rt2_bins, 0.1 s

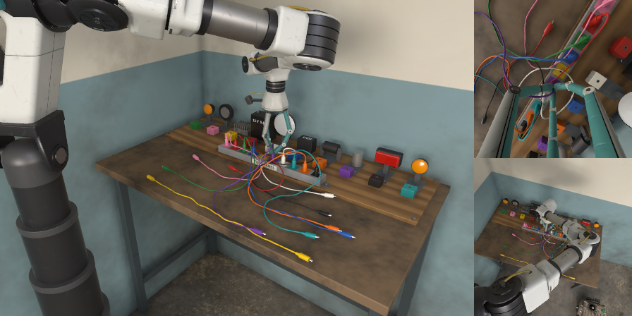R 509 -473 77, 0 1 -100, 88 -48 0, 3, tips 0 -7 199, 7 4 200, -7 4 199. Base. Camera -589 -516 608, 88 13 -46, 14 -99 -1

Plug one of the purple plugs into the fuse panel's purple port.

0 129 128 131 128 128 128 222 128 126 128 131 129 129 126 130 128 128 128 128
